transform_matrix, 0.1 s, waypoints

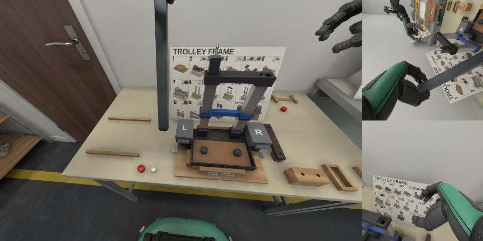R 503 -274 1116, 15 57 -81, 99 -6 14, 44, tips 15 17 124, 24 76 125, 6 76 125, -10 40 66, -21 39 59. L 505 72 1188, 75 -2 -66, -1 100 -4, 18, tips 15 -30 124, 24 -62 125, 7 -63 125, -10 -43 56, -22 -42 51. Base. Head 5 35. Camera 191 8 1194, 66 7 -75, 9 -100 -2
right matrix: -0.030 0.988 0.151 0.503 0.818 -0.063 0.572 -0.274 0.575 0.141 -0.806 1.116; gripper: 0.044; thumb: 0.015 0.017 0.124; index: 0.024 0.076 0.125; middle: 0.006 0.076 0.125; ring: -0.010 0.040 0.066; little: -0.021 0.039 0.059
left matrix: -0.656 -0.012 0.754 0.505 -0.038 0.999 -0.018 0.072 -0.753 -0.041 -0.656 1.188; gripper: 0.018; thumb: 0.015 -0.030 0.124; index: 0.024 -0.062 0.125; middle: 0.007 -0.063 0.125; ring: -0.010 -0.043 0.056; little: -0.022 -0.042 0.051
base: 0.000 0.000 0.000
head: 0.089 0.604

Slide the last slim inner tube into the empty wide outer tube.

right matrix: -0.045 0.987 0.156 0.503 0.816 -0.054 0.576 -0.274 0.576 0.153 -0.803 1.116; gripper: 0.043; middle: 0.006 0.075 0.125; ring: -0.010 0.041 0.065; little: -0.021 0.039 0.060
left matrix: -0.666 -0.010 0.746 0.503 -0.037 0.999 -0.020 0.046 -0.745 -0.041 -0.666 1.210; gripper: 0.004; thumb: 0.018 -0.050 0.118; index: 0.022 -0.052 0.122; middle: 0.006 -0.055 0.122; ring: -0.011 -0.043 0.056
